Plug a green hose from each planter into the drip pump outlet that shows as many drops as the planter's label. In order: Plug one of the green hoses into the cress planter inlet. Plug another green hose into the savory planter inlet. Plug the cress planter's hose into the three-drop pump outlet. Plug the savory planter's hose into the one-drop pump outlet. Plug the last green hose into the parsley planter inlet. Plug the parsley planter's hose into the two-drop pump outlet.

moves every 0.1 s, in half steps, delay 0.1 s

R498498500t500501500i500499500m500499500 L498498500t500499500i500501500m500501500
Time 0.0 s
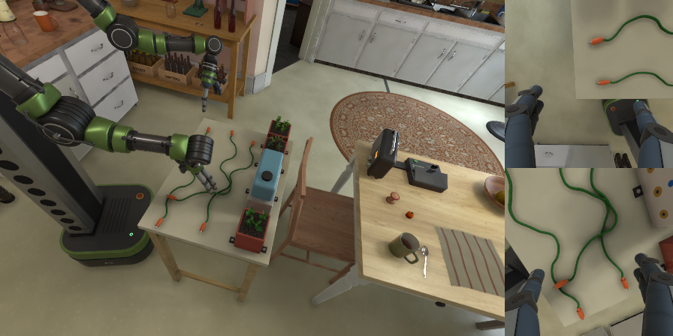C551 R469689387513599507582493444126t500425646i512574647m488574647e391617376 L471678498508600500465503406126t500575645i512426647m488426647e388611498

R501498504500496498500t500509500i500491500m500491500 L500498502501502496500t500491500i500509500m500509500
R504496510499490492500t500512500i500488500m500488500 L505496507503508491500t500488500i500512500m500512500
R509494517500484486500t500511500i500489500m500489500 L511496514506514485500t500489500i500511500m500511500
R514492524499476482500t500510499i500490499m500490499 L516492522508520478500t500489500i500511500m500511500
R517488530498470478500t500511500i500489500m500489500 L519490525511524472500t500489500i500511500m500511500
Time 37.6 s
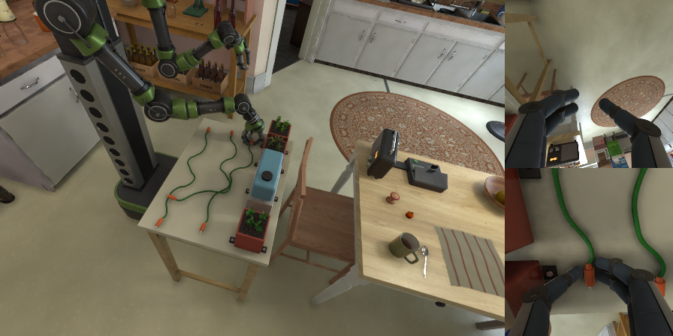C551 R524716470499600504402498518018t500483645i512518646m488518647e423659454 L511669573539592508537477590029t500523645i512477646m488477646e412670552

Rt500522490i500482493m500482493
hold
hold
R499500498m500483493
R497496499
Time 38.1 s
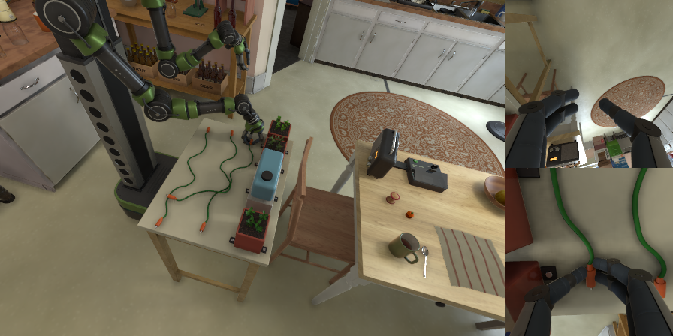C551 R524716470498600504402498518008t500489642i512514645m488514646e423659454 L511669573539592508537477590029t500523645i512477646m488477646e412670552

R497490499
R497484499
R497478499i500483493
R497476499
R497482499
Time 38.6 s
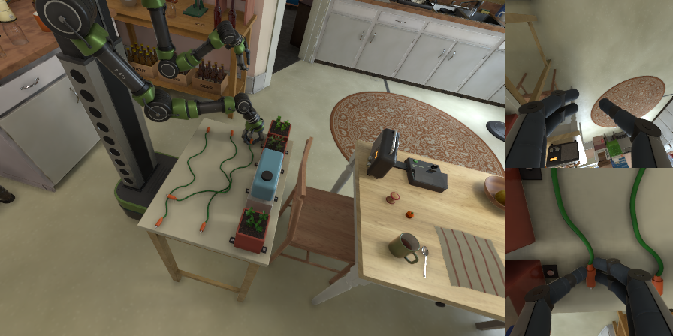C551 R524714470498600504402498518008t500490642i512514646m488514646e422659454 L512669573539592508537477590029t500523645i512477646m488477646e412670552

hold
R499494498
hold
hold
hold
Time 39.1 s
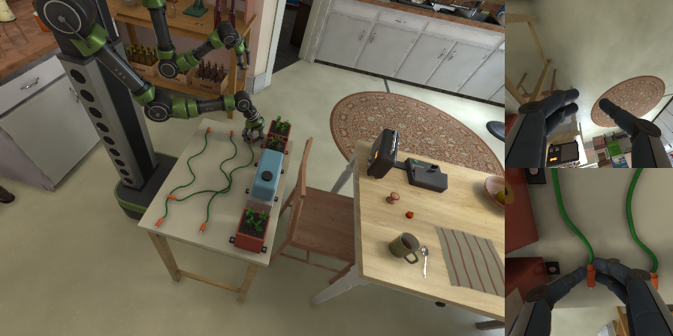C551 R524712470498600504402498518008t500490642i512514646m488514646e423659454 L511669573539592508537477590029t500523645i512477646m488477646e412670552

R496480500501498497500
R494462501506500494500
R488450507513500486500m500482493
R483448514519502482500
R480458521524510481500m500482492
R481472527524520486500t500518491
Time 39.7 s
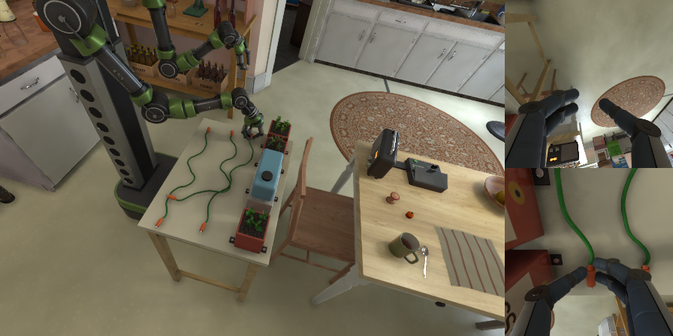C551 R523706471504599509402502518008t500490642i512514646m488514646e419661453 L512669573539592508537477590029t500523645i512477646m488477646e412670552

R489488525522532494500
R495500519519540501500
R501504513517546506500
R503508510517548509500
R504508507515548510500
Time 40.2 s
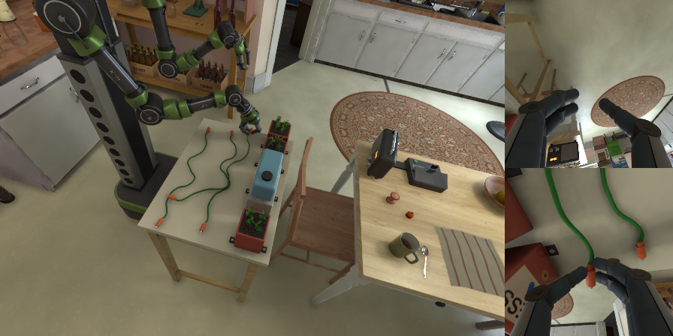C551 R521703476512597522408503538007t500490642i512514646m488514646e415663452 L511669573539592508537477590029t500523645i512477646m488477646e412670552

R506508506513548511500
R505508504513548511500
R506508503512548514500
R507506500512548514500
R507506500513548515500
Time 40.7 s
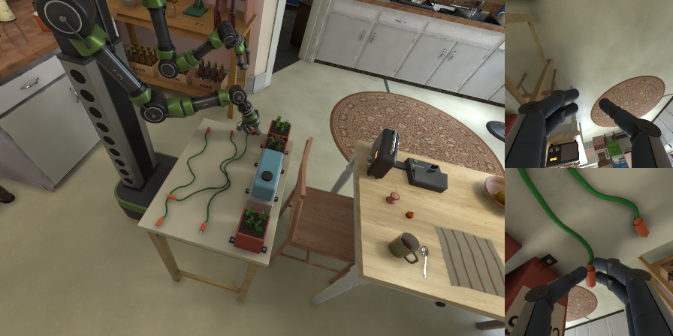C551 R523705477513595528425491566007t500490642i512514646m488514646e418661454 L511669573539592508537477590029t500523645i512477646m488477646e412670552

R507504500513548515500
R509504499513548515500
R509504499512550516500
R510504497512550516500
R510504497510548517500
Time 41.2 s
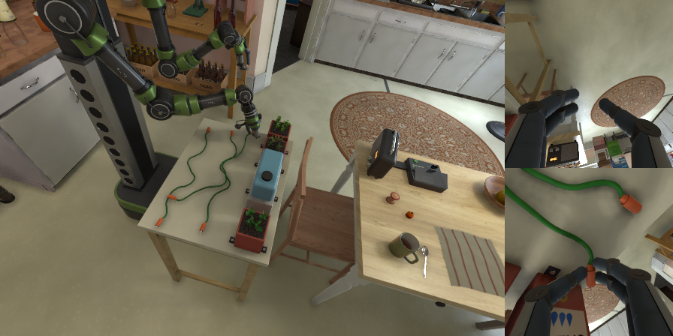C551 R525706478513594532452478585007t500490642i512514646m488514646e425657455 L511669573539592508537477590029t500523645i512477646m488477646e412670552

R510504497510548517500
R511502498509548516500
R511502498509548516500
R512502497507548517500
R511500496507546517500
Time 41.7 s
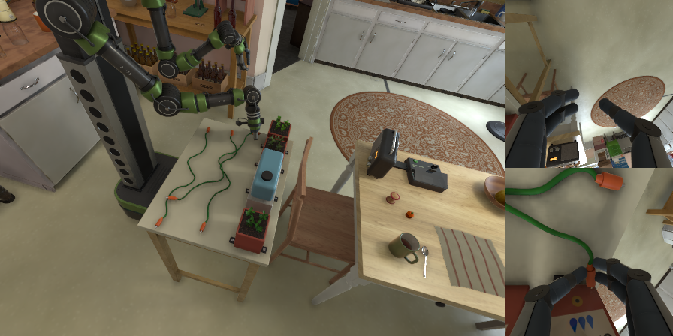C551 R527708477513593534485468594007t500490642i512514646m488514646e432652456 L511669573539592508537477590029t500523645i512477646m488477646e412670552

R511500496507542517500
R511500496506536515500
R511500496504528511500
R510500497504520507500
R507498496502512503500
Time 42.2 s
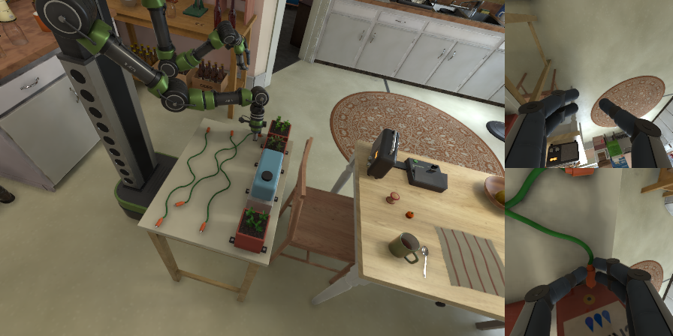C551 R530708477513593535515464592007t500490642i512514646m488514646e440646457 L511669573539592508537477590029t500523645i512477646m488477646e412670552

hold
hold
hold
hold
R503498498500502500500
R507498496
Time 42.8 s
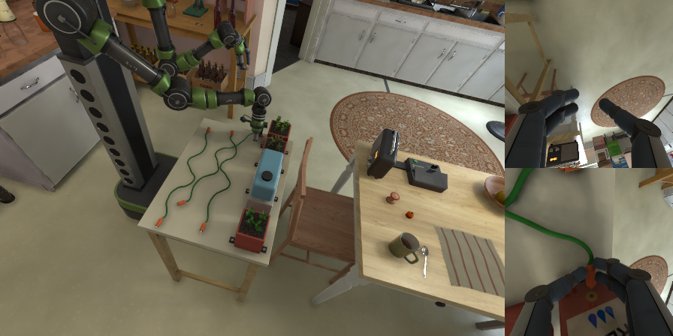C551 R531708476513593535520463591007t500490642i512514646m488514646e442644457 L511669573539592508537477590029t500523645i512477646m488477646e411670552

R513498495
R513500495500502500500
R513498495
R511498496
R509498495
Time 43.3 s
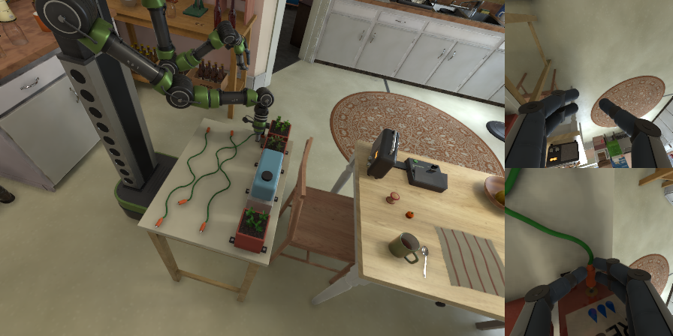C551 R534708476514593534522463590007t500490642i512514646m488514646e445642457 L511669573539592508537477590029t500523645i512477646m488477646e412670552

R511498496
R511498496
R513498495
R515498494
R519498493
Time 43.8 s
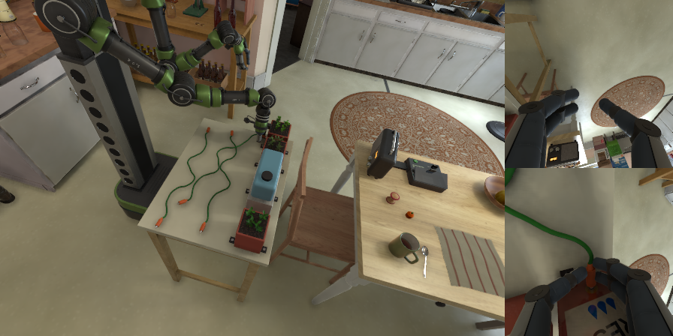C551 R535708475513593534522463590007t500490642i512514646m488514646e447639457 L511669573539592508537477590029t500523645i512477646m488477646e411670552

R523498491
R521498492
R519498493
R521498492
R521498492
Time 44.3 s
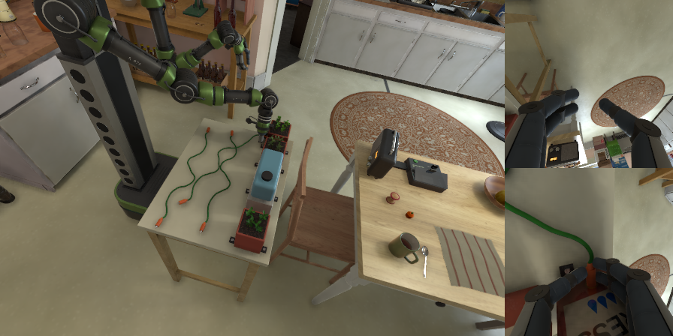C551 R538708475513593535522463591007t500490642i512513646m488515646e450636457 L511669573539592508537477590029t500523645i512477646m488477646e412670552

hold
R510498497
R502498499
R496498500
R491498501
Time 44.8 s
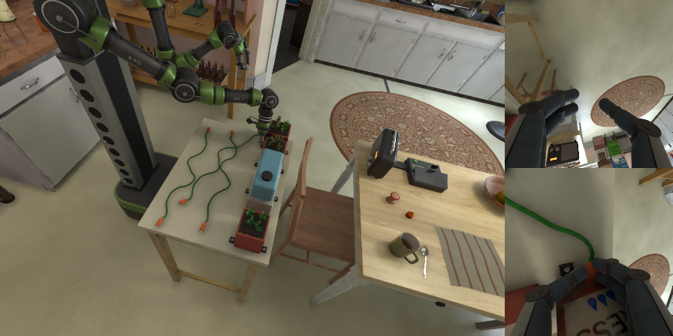C551 R538708475513593535522463591007t500490642i512513645m488515646e451635457 L511669573539592508537477590029t500523645i512477646m488477646e412670552

R489498502
R488498503
hold
hold
hold
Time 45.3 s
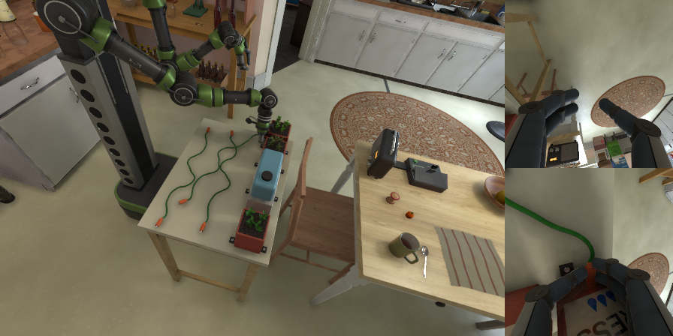C551 R538708475514593534522463590006t500490642i512512645m488515646e449638457 L512669573538592508537477590029t500523645i512477646m488477646e412670552

hold
hold
hold
R496500500t500517492
R497500499t500511496i500490496m500487495
Rt500499501i500499499m500497499
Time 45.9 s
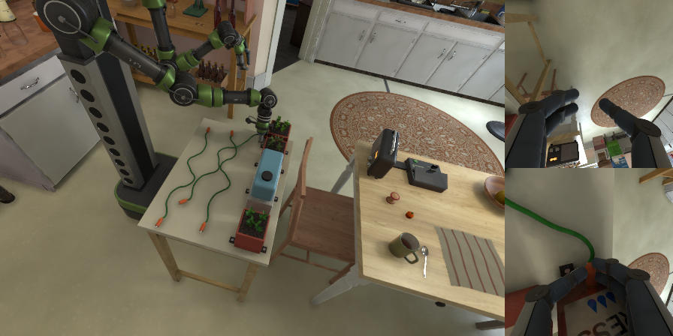C551 R537708475514593534522463590007t500490642i512512645m488515646e448638457 L512669573539592508537477590029t500523645i512477646m488477646e411670552

Rt500491503i500506501m500504500
Rt500490503i500507501m500504500
Rt500491502i500507501m500504500
Rt500496501i500503501
Rt500499500
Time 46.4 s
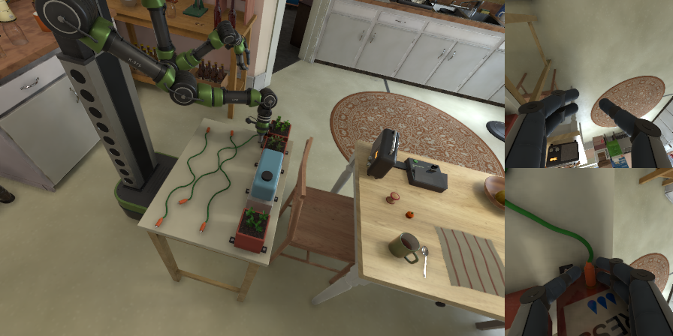C551 R537708475514593534522463590022t500479645i512519646m488519646e449638457 L511669573539592508537477590029t500523645i512477646m488477646e411670552

R497496499t500501500
R494486497
R489474493
R483464491498494497500m500499500
R477460492493488492500
R473462497488480486500
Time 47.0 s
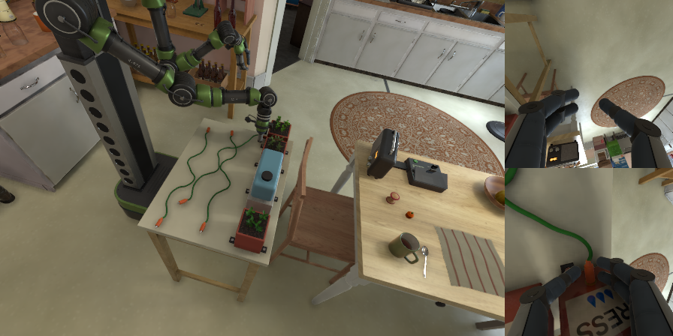C551 R536705474514593534521463591022t500480645i512519647m488520646e447640457 L511669573539592508537477590029t500523645i512477646m488477646e411670552

R469466502483474482500t500496500i500503499m500503500
R466470506478468478500
R465474507477466476500t500497500i500503500
R464478509476464475500
R464482509476464475500
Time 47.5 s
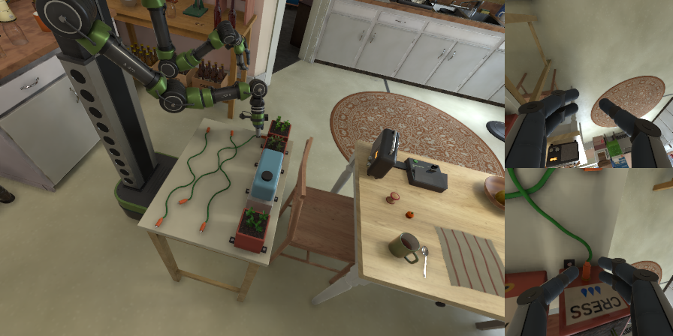C551 R531699474520594526501473596028t500477645i512522646m488521646e436649458 L511669573539592508537477590029t500523645i512477646m488477646e412670552

R464484509474464476500
R464486509475464477500
R464488509476462479500
R464490509477460481500
R465492511477458481500
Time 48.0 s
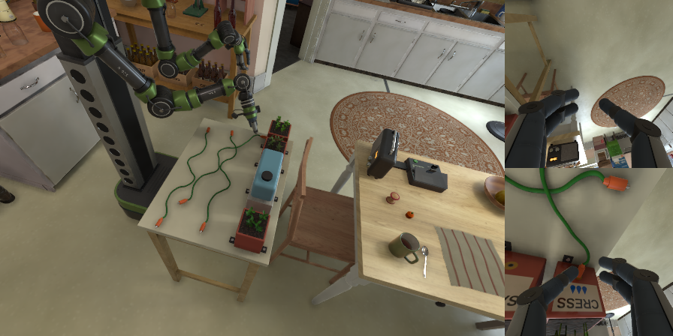C551 R525696476530594517474491596029t500476645i512523647m488522646e422658458 L511669573539592508537477590029t500523645i512477646m488477646e412670552

R466494508478458483500
R465494511480456486500
R464494509481456490500
R464496509483454494500
R464496509482454497500
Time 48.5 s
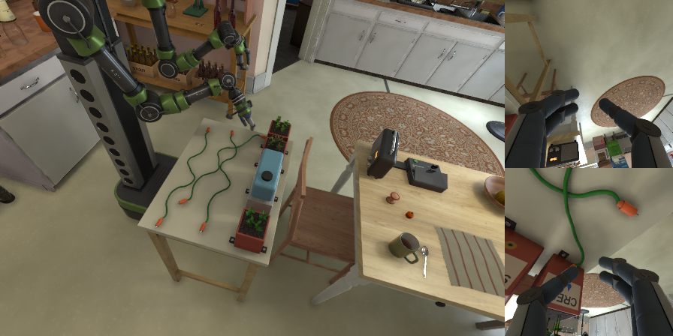C551 R518695478535593513447509584029t500476645i512523647m488522646e410664457 L511669573539592508537477590029t500523645i512477646m488477646e412670552

R465498511484452500500
R467498510485452502500
R467500510485452506500
R466500508487454510500
R467500510486454512500
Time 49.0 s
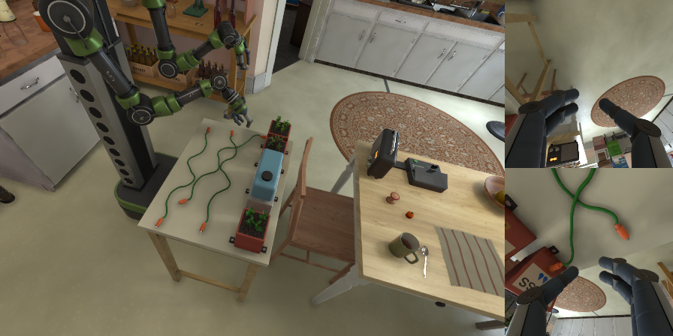C551 R512695481531594513423517561029t500476645i512523647m488522646e403666454 L511669573539592508537477590029t500523645i512477646m488477646e412670552

R467502510487454514500
R465504511488454516500
R464506509489456518500
R464508509489456520500
R464510509489456520500
